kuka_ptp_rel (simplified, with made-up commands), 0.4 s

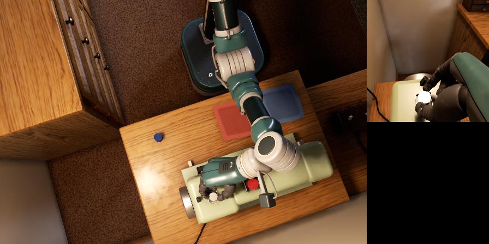R joints 47 0 5 84 127 106 -84, 637 -345 295, 48 -25 -84, -44 -90 1, 10, tips 15 28 124, 15 62 125, 6 43 72, -10 41 64, -21 39 58. Torso joints 733. Camera 552 -387 1120, -14 4 -99, 32 95 -1

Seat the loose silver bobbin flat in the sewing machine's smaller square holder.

PTP_REL {A1 -0.83, A2 -0.19, A3 0.19, A4 -0.20, A5 0.07, A6 -0.76, A7 0.76}
GRIP(7.4)
